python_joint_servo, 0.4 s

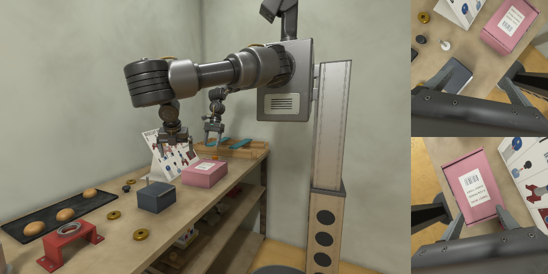R joints 90 26 -108 117 -56 -11 96, 451 -90 180, 7 30 -95, 99 -17 1, 72. L joints 74 60 -81 127 -65 -9 87, 442 258 213, 18 -38 -91, -91 -42 0, 110. Torso joints 863. Base. Camera -63 961 440, 46 -87 -18, -89 -46 -3
right.servo_j([1.575, 0.454, -1.889, 2.038, -0.970, -0.195, 1.681])
right.gripper.move(0.072)
left.servo_j([1.290, 1.044, -1.416, 2.208, -1.143, -0.157, 1.512])
left.gripper.move(0.110)
torso.move(0.863)
base.move(0.000, 0.000, 0.000)

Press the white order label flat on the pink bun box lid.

right.servo_j([1.592, 0.793, -1.882, 2.180, -0.927, -0.196, 1.621])
right.gripper.move(0.099)
left.servo_j([1.288, 1.044, -1.417, 2.207, -1.142, -0.160, 1.511])
torso.move(0.865)
